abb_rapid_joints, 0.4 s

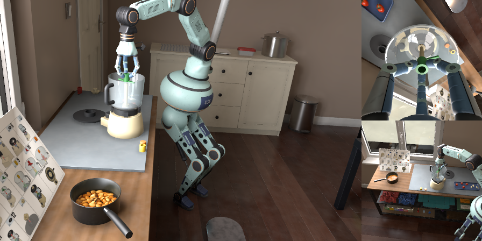R joints 95 42 65 11 75 -59, -55 -619 293, 1 -1 -100, 78 -63 1, 21, tips 0 -18 146, 17 9 145, -16 9 146. Torso joints 206. Base. Camera 931 -1665 694, -50 77 -39, 82 57 9
MoveAbsJ [95.1,41.8,64.6,11.1,74.5,-59.4], vmax, fine, tool0;
g_MoveTo 21.1;
Set_thumb [0.0,-18.4,145.6];
Set_index [17.1,8.7,145.3];
Set_middle [-15.8,8.8,145.8];
Set_torso [206.5];
Set_base [0.0,0.0,0.0];

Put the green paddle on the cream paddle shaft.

MoveAbsJ [94.8,42.3,66.2,11.3,72.3,-59.5], vmax, fine, tool0;
g_MoveTo 6.3;
Set_thumb [0.0,-10.4,141.5];
Set_index [6.0,2.2,139.5];
Set_middle [-4.9,2.8,140.7];
